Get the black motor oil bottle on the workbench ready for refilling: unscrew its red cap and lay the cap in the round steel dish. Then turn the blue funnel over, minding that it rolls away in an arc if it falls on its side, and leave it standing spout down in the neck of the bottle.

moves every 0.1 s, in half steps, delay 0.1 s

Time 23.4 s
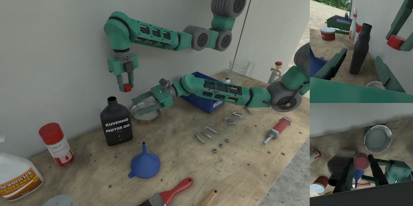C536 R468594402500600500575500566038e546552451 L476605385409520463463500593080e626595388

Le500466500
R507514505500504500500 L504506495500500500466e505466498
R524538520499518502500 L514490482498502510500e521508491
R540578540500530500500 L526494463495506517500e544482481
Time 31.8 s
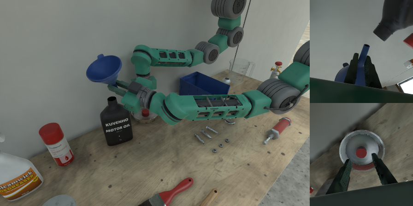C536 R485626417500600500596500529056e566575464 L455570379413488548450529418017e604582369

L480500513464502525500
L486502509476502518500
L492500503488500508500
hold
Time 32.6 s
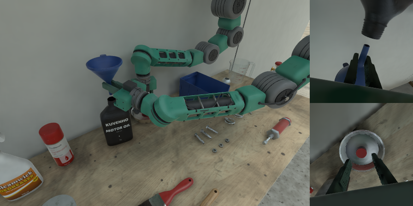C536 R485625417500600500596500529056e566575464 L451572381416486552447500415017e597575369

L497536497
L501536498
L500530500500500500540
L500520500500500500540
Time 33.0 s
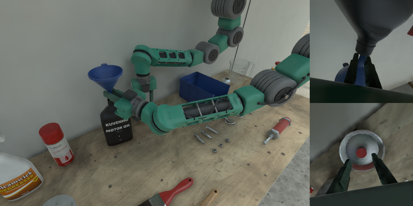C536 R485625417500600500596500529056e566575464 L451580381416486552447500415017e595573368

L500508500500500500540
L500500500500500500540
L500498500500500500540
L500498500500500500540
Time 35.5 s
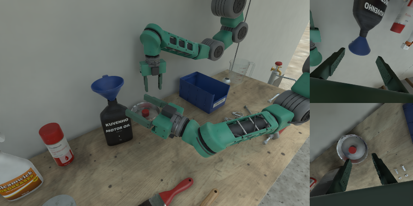C536 R496607422500600500596500529056e573572468 L481581362416486552447500415090e621592366

hold
hold
hold
hold
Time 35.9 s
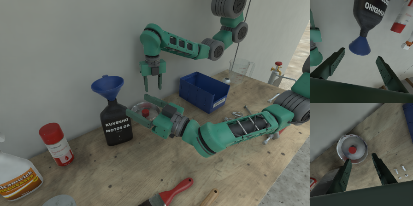C536 R495607422500600500596500529056e573572468 L481582362416486552447500415090e621592366

hold
hold
hold
hold
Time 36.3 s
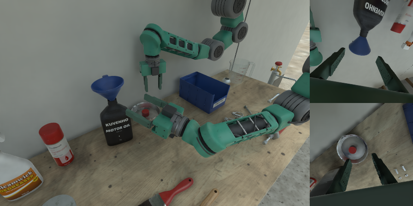C536 R495607422500600500596500529056e573572468 L481582362416486552447500415090e621592366

done
